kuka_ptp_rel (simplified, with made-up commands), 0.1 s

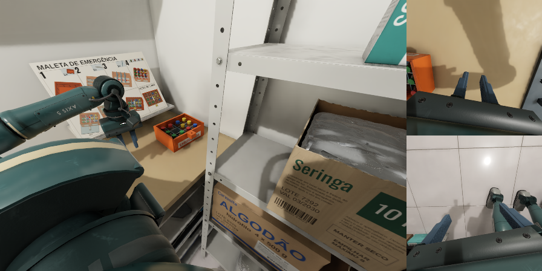R joints -58 4 8 80 -158 25 -40, -104 -300 478, -1 0 -100, -31 95 0, 110. L joints 95 123 -86 119 -89 99 80, 192 543 975, 0 1 -100, -100 10 0, 27. Torso joints 373. Base. Head 46 35. Camera 91 63 1317, 57 58 -58, 72 -70 0

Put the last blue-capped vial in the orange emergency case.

SET_base({forward 0.0, left 0.0, turn_left 0.10})
